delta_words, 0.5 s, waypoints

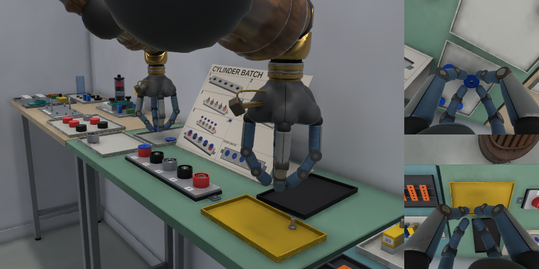R 143 257 661, 0 100 0, 16 0 99, 23, tips 0 -21 179, 21 0 178, 0 21 178, -21 0 179. L -153 322 1318, 1 100 0, -95 1 -31, 36, tips 0 27 178, 28 0 178, 0 -28 178, -28 0 178. Base. Camera 371, 0 26 97, 100 -1 0

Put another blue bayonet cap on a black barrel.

R near 1 tipaway 0 close 1i500500500m500499500r500500500 L right 10 up 30 near 110 cw 5 tipright 4 close 15t500499500i499500499m500503498r502500499 B500500500
